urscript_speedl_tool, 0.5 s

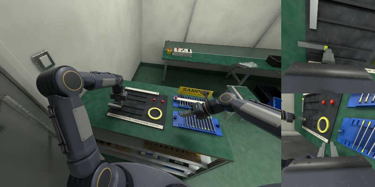R 246 509 343, -64 74 21, 77 62 13, 15. L -147 594 493, 0 100 0, 98 0 -19, 0. Base. Camera 635, 0 70 72, 100 0 0

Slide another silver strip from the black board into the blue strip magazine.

speedl(in_tool([0.000, 0.000, 0.000, 0.00, 0.00, 0.00]), a=5) # right
rq_move(221) # right
speedl(in_tool([0.009, -0.066, -0.015, 0.00, 0.00, -1.55]), a=5) # left
rq_move(192) # left
set_base([0.000, 0.000, 0.000])
